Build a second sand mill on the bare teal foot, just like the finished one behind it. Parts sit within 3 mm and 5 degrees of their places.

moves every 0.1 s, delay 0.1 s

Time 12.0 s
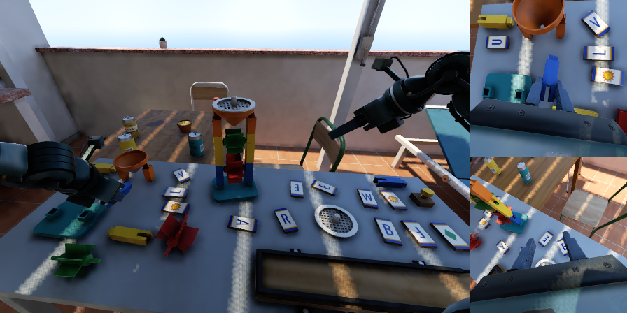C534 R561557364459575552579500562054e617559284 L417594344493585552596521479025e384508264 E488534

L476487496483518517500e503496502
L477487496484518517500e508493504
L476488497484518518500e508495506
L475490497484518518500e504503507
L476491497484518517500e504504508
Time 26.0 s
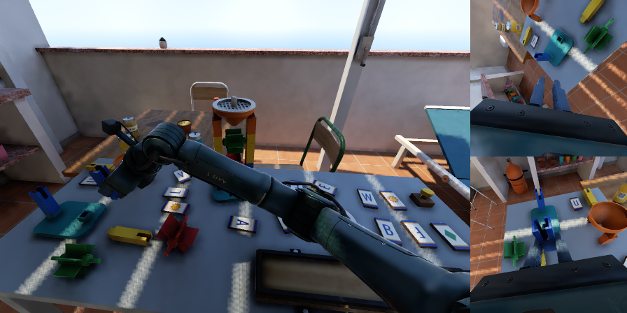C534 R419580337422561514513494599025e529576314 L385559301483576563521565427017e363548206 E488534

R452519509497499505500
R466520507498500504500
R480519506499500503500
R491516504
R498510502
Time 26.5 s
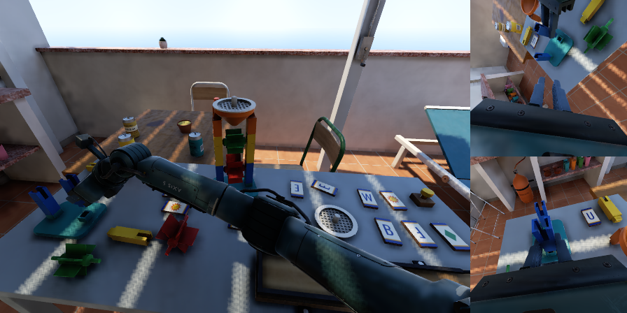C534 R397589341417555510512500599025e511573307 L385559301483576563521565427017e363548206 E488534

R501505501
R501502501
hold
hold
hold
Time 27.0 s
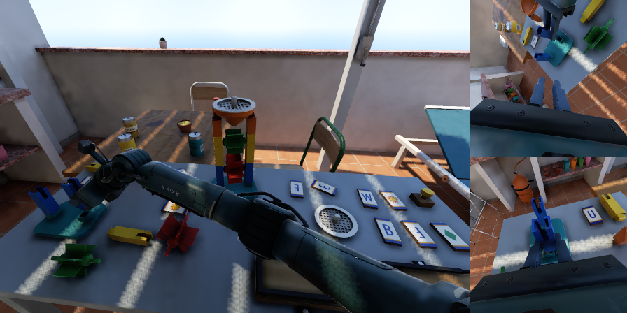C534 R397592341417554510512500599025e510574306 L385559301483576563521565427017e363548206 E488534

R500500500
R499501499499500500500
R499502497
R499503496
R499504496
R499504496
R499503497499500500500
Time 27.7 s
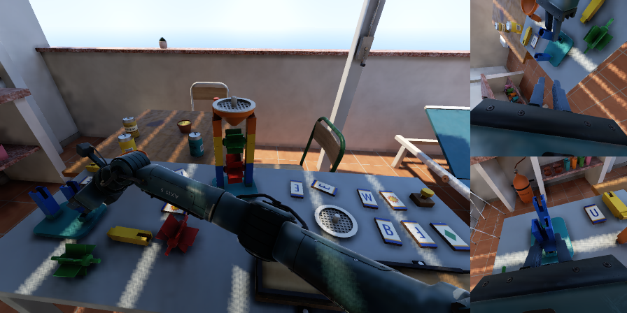C534 R396593339417554509512501599025e510574305 L385559301483576563521565427017e363548206 E488534

R499503499
R500504499
R500504499
R500504500
R500505501
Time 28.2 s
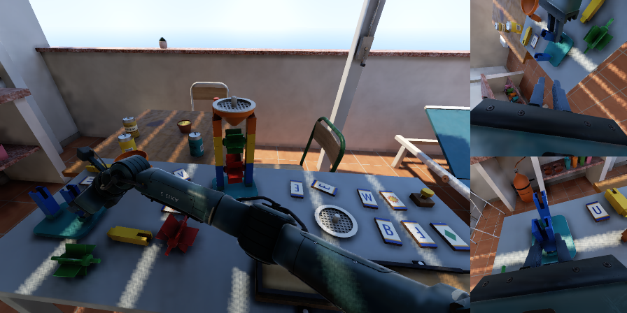C534 R396595339417555509512501599025e510575305 L385559301483576563521565427017e363548206 E488534

R500506500
R500508500
R500510501
R499508501
R500503500
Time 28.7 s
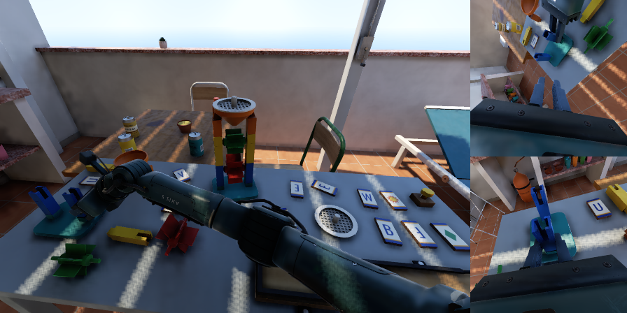C534 R396598339417555509511502599025e510576304 L385559301483576563521565427017e363548206 E488534

R500503500
hold
hold
R500502500500500500519
hold
hold
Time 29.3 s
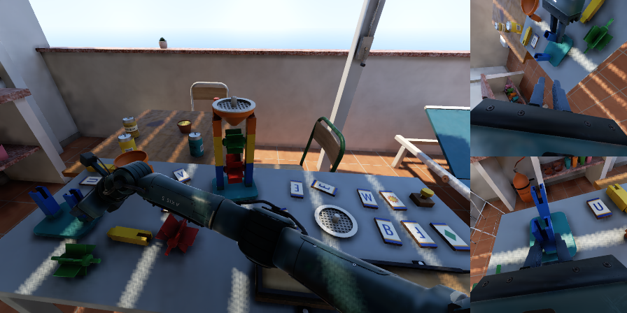C534 R396599339417554509511501599029e510577304 L385559301483576563521565427017e363548206 E488534

hold
hold
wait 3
R502497501 L504504500499503500500
R505493502 L509508501498508499500
R512488501 L517514503497514499500
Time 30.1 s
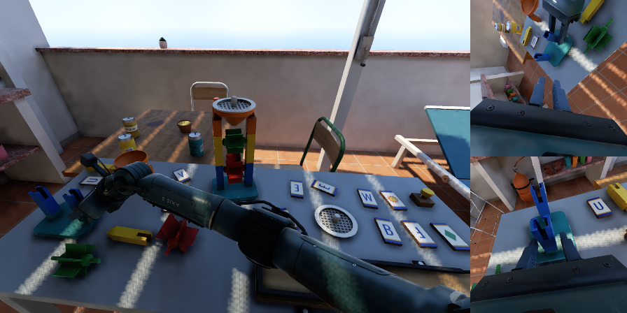C534 R396599339416554509511501599044e510577304 L386559301484576563520565427017e363548206 E488534

R518483499 L524519505497519499500
R526478498500501500500e524508510 L531520509498524499500
R532476498501501499500 L534519511500527500500
R541481500504501498500 L535517513501527501500
R550486501506502496500 L536516513502527501500
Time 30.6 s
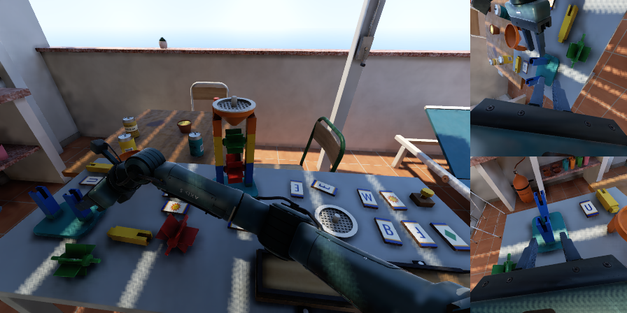C534 R407589339417555511513500599044e521579309 L399568305508578562493562422017e363547207 E488534

R558493503507503494500 L537513513503527502500
R562497504508503493503 L536511512504527502500
R563499504509503492500 L536510512505527503500e499478523
R564499505509503491500 L536509511506527504500
R564499505509502490500 L537508510506527505500
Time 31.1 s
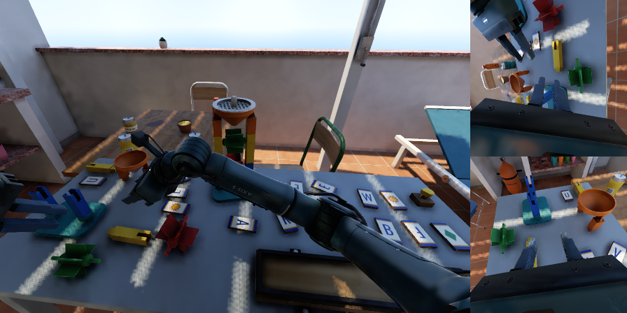C534 R437585340424560523517485597047e546582314 L418575312535575556455566439017e362536216 E488534

R565499505510502489503 L536508509507527506500
R564499505510503489500 L535508507507527507500
R564499505509503488500e547491493 L534507506507526507500
R565499505509502487500 L533507506507526508500e511481536
R566499505509502486503 L531508505507525509500e514480536
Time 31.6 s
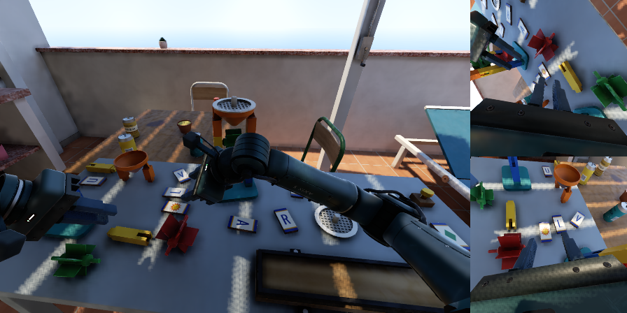C534 R471583342437568538517464592050e573578313 L437579316551574543427564477017e365525233 E488534

R566499505509502485500 L527508504507523509500e514483532
R566499504509502485500 L523507503506520508500
R566498505508502484500 L516505502505515506500
R566498505507502483500 L510503501503510504500
R566498505507502482500 L505502500
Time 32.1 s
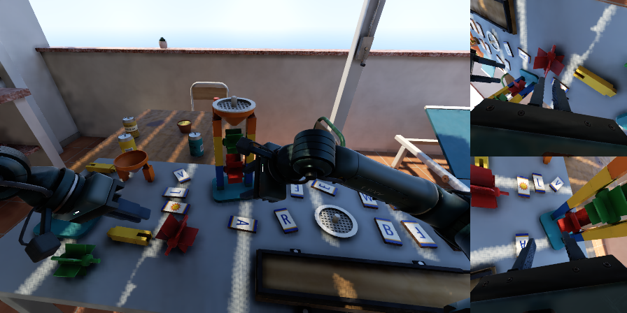C534 R506583344458574552509446584053e598568304 L450583318554578532416553515017e371518249 E488534

R566498504507502482500
R561498503507502483500
R554498503506501484500
R540498503504501488500
R526498502502501492500
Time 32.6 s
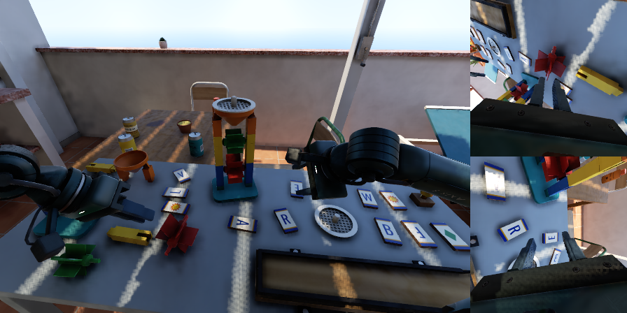C534 R538581346483576563492436576053e616556287 L451583318554578530416551518017e372518251 E488534

R512500500
R504500500
hold
hold
L502503501
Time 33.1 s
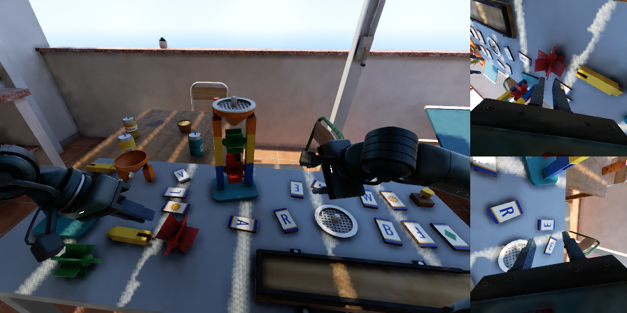C534 R545581347489576564488435575053e619553283 L451583318554578530416551518017e372518251 E488534

L505508503
L509515505501500500500
L512519507
L514521508
L514521508
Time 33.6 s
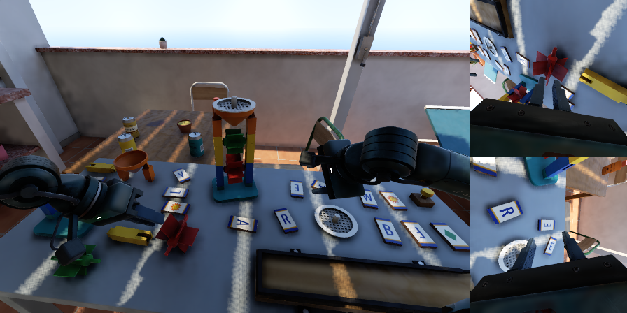C534 R545581347489576564488435575053e619553283 L456590320554578531416551519017e374517256 E488534

L511517507501499500500
L508512505
L505507503
L503504502
hold
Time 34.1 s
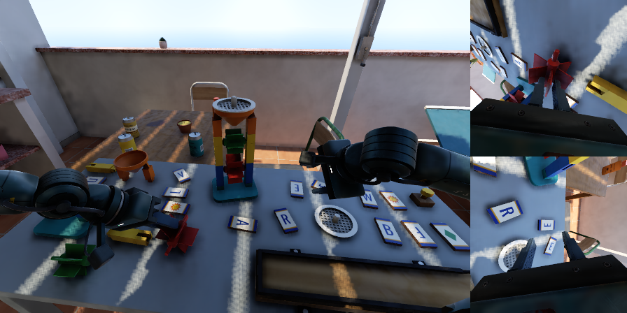C534 R545581347489576564488435575053e619553283 L460596323554578532416551518017e380517265 E488534

hold
L500500500500500500483
hold
hold
hold
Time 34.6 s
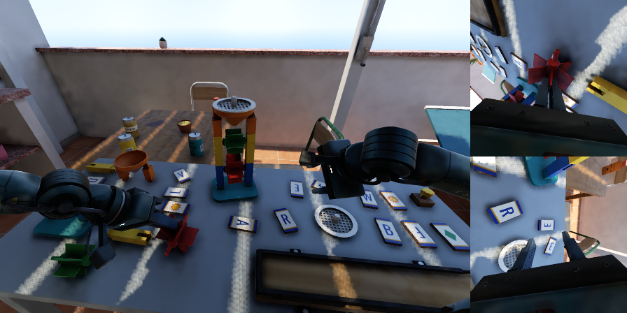C534 R545581347489576564488435575053e619553283 L461597324554578532416551518003e380517265 E488534

hold
hold
L499495500
L498489500500499500500
L494479501500496500500
L488471503500492500500
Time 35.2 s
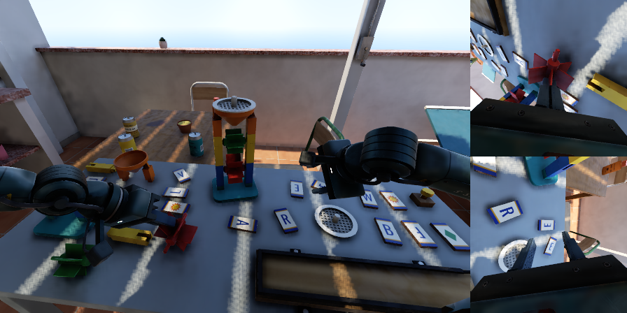C534 R545581347489576564488435575053e619553283 L460594323554578533416551517002e380516264 E488534

L477465505500485499500
L467463507500479499500
L460465508501475499500e494480465
L458468509501473500500e496483467
L457473509500472499500e499484471
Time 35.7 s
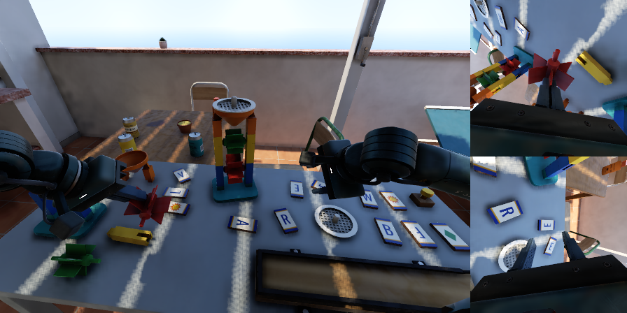C534 R545581347489576564488435575053e619553283 L445576327541577549415552489002e377507249 E488534

L456476509500472499500e501485475
R500500500 L455480509501472500500e503487479
L455484508501472500500
L455488507500472499500
L456492507500472499500
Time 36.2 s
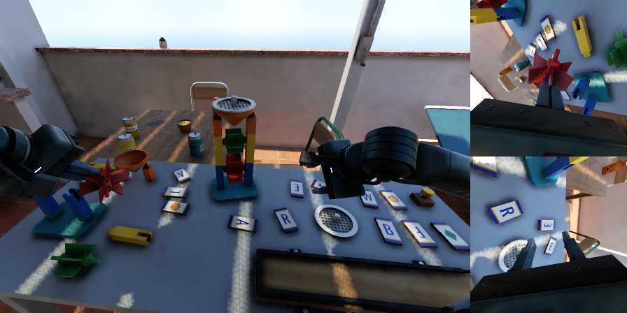C534 R545581347489576564488435575053e619553283 L421565331513577563432553449002e377499237 E488534

L456497507501472500500
L456500506501472500500
L455504505501471499500
L456508505500472499500e503499511
L460514504500474499500e497508515
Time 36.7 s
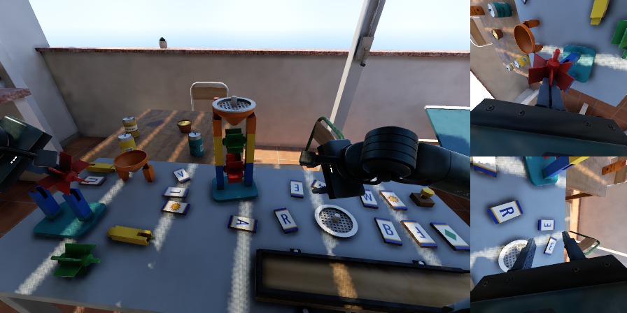C534 R545581347489576564488435575053e619553283 L398565334481576562467554423002e380495236 E488534

L465517504500478500500e495512516
L475520502501484500500
L485520501501490500500
L493515500500495500500
L498510500
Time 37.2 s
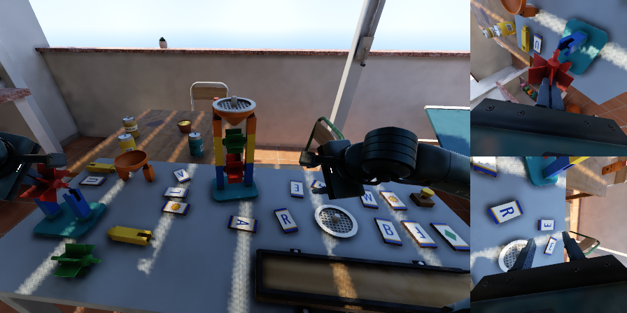C534 R545581347489576564488435575053e619553283 L384575336463577553493554416002e379500243 E488534

L500505500
hold
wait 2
L500501501
L501502501
L501503501
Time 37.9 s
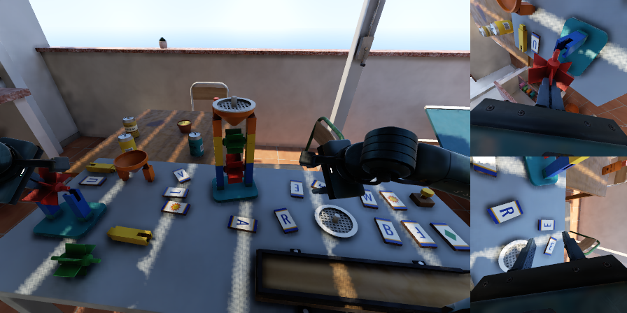C534 R545581347489576564488435575053e619553283 L383577336463577552493554416002e379501245 E488534

L502504501
L501505501
L501505501
L500505500
L500504500
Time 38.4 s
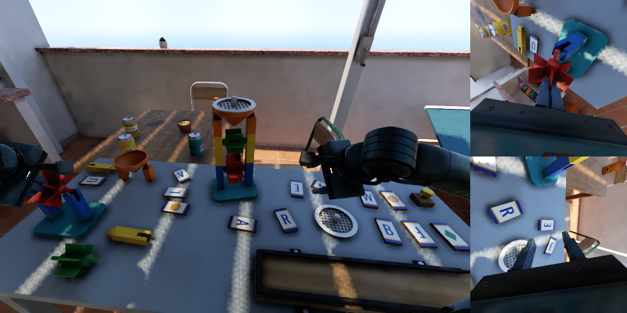C534 R545581347489576564488435575053e619553283 L384579336463577552493554416002e379501247 E488534

L500504500
L500505500
L500505500
L500506500
L500506500
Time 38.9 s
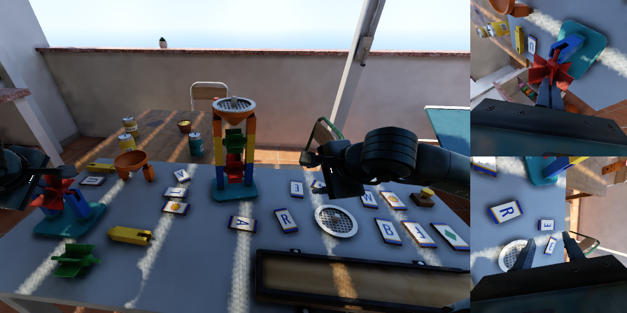C534 R545581347489576564488435575053e619553283 L384582336463577552493554416002e379502248 E488534

L500505500
L500505500
L500506500
L500506500
L500505500
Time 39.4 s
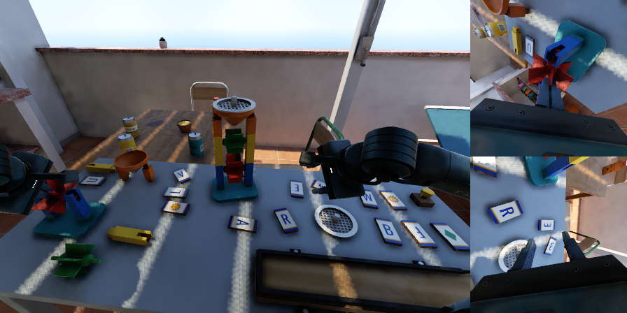C534 R545581347489576564488435575053e619553283 L384585336463577552493554416002e378503249 E488534

L500505500
L500505500
L500504500
hold
L500503500
